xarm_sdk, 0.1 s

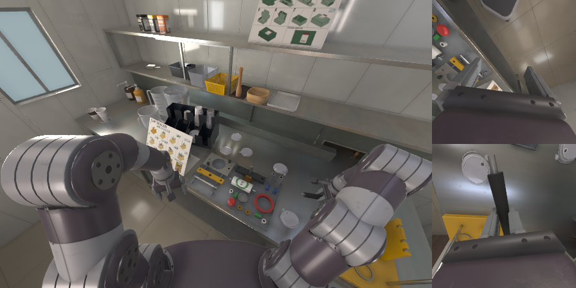R 355 -513 198, 16 -3 -99, 97 -19 16, 23. L 322 186 296, 1 0 -100, -28 96 0, 94. Base. Camera 24 -1 879, 72 0 -69, 0 -100 0
right.set_servo_cartesian([354.9, -513.2, 197.9, 170.7, 0.2, 78.8])
right.set_gripper_position(208)
left.set_servo_cartesian([321.9, 186.0, 295.8, -179.8, 0.3, -163.9])
left.set_gripper_position(850)
base.move(0.0, 0.0, 0.0)

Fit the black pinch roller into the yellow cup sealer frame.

right.set_servo_cartesian([327.2, -570.4, 207.8, 170.4, 0.1, 68.3])
right.set_gripper_position(154)
